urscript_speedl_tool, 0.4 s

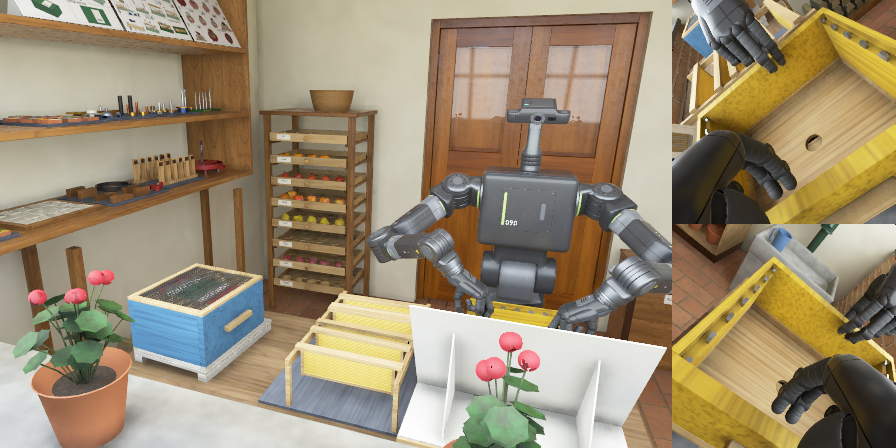R 373 597 1192, 0 100 1, 94 1 -34, 35, tips 15 22 125, 24 72 125, 6 72 125, -10 40 67, -21 39 60. L 581 596 1052, 0 100 0, 94 0 -34, 35, tips 15 -22 124, 24 -72 125, 6 -72 125, -10 -40 66, -21 -39 59. Base. Camera 785, 0 27 96, 100 -1 0

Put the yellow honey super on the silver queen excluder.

speedl(in_tool([0.001, 0.001, 0.027, 0.00, 0.00, 0.00]), a=5) # right
rq_move(163) # right
set_thumb([0.000, 0.000, 0.000]) # right
set_index([0.000, 0.000, 0.000]) # right
set_middle([0.000, 0.000, 0.000]) # right
set_ring([0.000, 0.000, 0.000]) # right
set_little([0.000, 0.000, 0.000]) # right
speedl(in_tool([0.001, 0.001, 0.028, 0.00, 0.00, 0.00]), a=5) # left
rq_move(162) # left
set_thumb([0.000, 0.000, 0.000]) # left
set_index([0.000, 0.000, 0.000]) # left
set_middle([0.000, 0.000, 0.000]) # left
set_ring([0.000, 0.000, 0.000]) # left
set_little([0.000, 0.000, 0.000]) # left
set_base([0.000, 0.000, 0.000])
